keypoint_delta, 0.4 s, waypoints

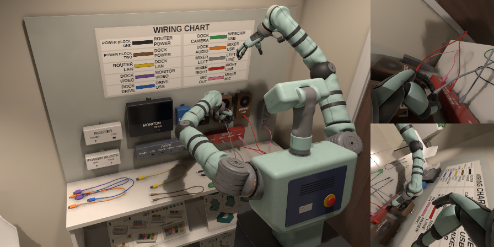R 292 316 1215, 12 85 52, -98 19 -7, 81, tips 13 -10 103, 18 89 104, 3 90 105. L 216 698 1272, -8 97 24, -94 1 -35, 0, tips 15 -30 91, 18 -46 91, 5 -38 53. Base. Camera 921, 0 48 88, 100 -1 0

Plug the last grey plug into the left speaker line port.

R500500501500501497500499499t500500500i500500500 L498498500496501497504501500t501493497i500509494m500500500 B500499500
